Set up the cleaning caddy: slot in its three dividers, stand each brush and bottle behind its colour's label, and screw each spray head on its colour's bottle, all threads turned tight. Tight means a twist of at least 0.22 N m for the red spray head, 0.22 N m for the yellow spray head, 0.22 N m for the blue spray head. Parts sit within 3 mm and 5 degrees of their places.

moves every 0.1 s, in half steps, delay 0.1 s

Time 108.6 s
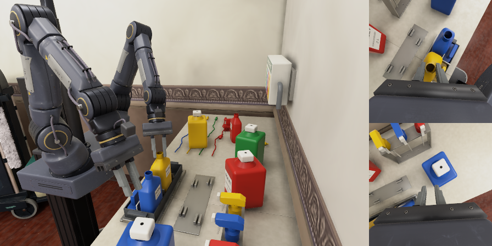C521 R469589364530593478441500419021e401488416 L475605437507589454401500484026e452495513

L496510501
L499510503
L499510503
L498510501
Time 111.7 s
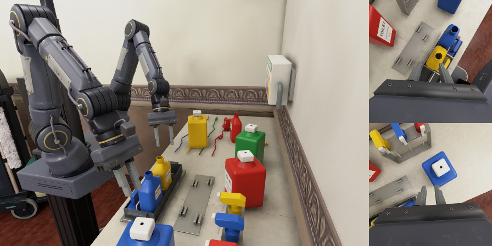C521 R469589364530593478441500419021e401488416 L481598450510589455402500479043e447493527

L555504614500482500500
L558506611500480500500
L559506608499476498500
L561504608499472498500
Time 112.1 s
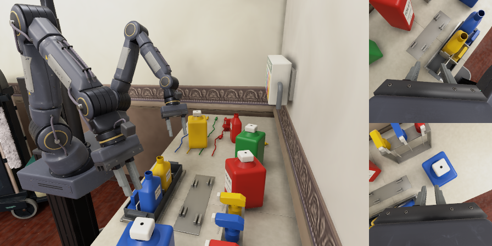C521 R469588364530593478441500419021e401488415 L493599474515588456406500467052e443494540

L560504606500470500500
L564504604500466500500
L565506602502464499500
L565506600502464499500
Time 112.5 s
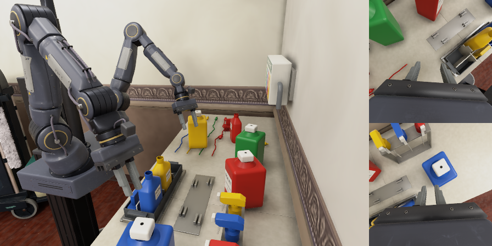C521 R469588364530593478441500419021e401488415 L505600495524588459414500449052e441495546

L565506602499462498500
L563506601499462498500
L564506598502462499500
L563508596502462499500
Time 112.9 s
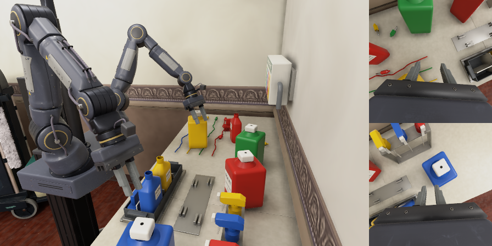C521 R469588364530593478441500419021e401488416 L520601517535588467431500428052e444497549

L564510598499462498500
L565512600499462498500
L565514602501464497500
L565516600501468497500e550532503
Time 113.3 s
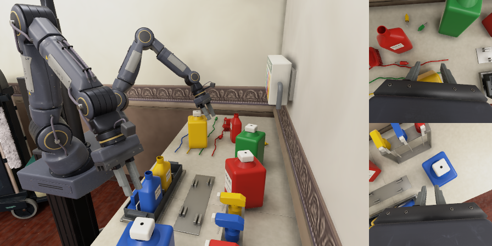C521 R469588364530593478441500419021e401488416 L536604541543588479457500410052e451501550

L563520602499470498500
L563522601500474500500
L563526601502476499500
L563532602501478497500
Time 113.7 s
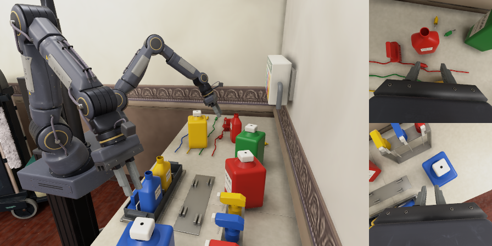C521 R469588364530593478441500419021e401488416 L550609563547588489478500402052e463509552

L560534599501482497500
L557536596502486499500
L554540593500488500500
L542538572499492498500
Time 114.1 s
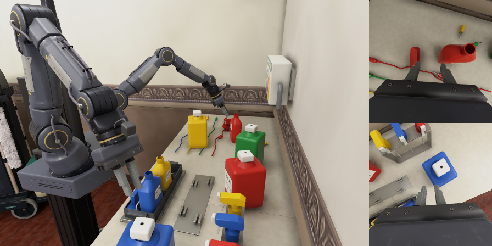C521 R469588364530593478441500419021e401488416 L562615582548587496491501400052e474525558

L529532551501494497500
L516520526501496497500
L506512511
L501504504
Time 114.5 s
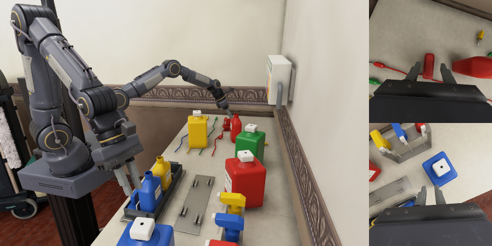C521 R469588364530593478441500419021e401488416 L571624597549587499497500400052e480540562

hold
hold
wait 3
L497496497
hold
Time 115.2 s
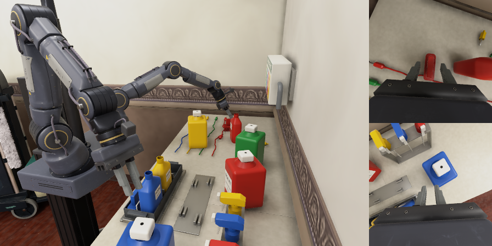C521 R469588364530593478441500419021e401488416 L571625598549587499497500400052e481541563

L497496497
hold
hold
hold
L497502499
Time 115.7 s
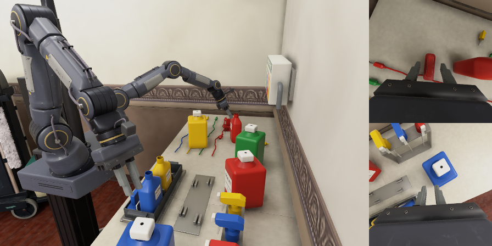C521 R469588364530593478441500419021e401488416 L571624597549587499497500400052e480540563

L497506499
L496508500
L496508500
L496508500
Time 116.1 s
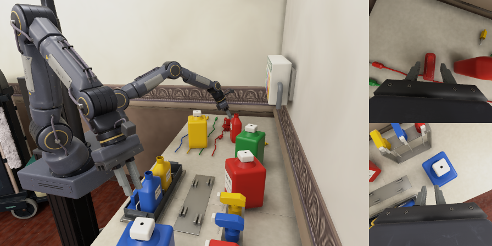C521 R469588364530593478441500419021e401488416 L571626597549587499497500400052e481541563

L496508500499502503500
L496506500
L496508500500500500500
L497508499
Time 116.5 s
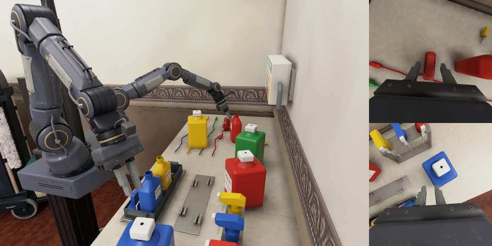C521 R469588364530593478441500419021e401488416 L571628597548588498496500400052e481543563

L497508499
L497508499
L497506499
L497504499
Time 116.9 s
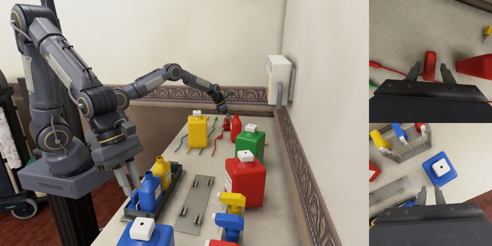C521 R469588364530593478441500419021e401488416 L571631597548588498497500400052e481544564

L497504499
hold
hold
hold
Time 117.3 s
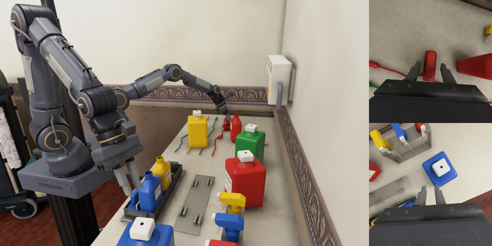C521 R469588364530593478441500419021e401488416 L571632597548588498497500400052e481545564

L499498498500500500460
L499498498500500500460
L497498499500500500460
hold
L497496499500500500463
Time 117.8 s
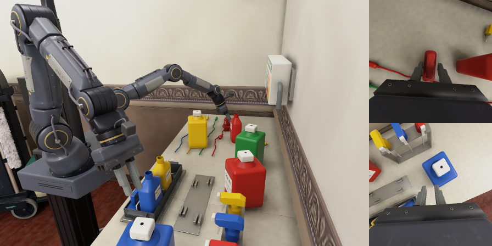C521 R469588364530593478441500419021e401488416 L571632597548588498497500400030e482545564

hold
hold
hold
L497490499
L497478499
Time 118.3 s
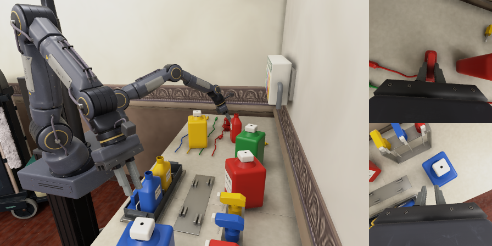C521 R469588364530593478441500419021e401488416 L571632597548588498497500400018e482545564

L497460497
L493440494502502499500
L485424482500506500500
L472412464500510500500
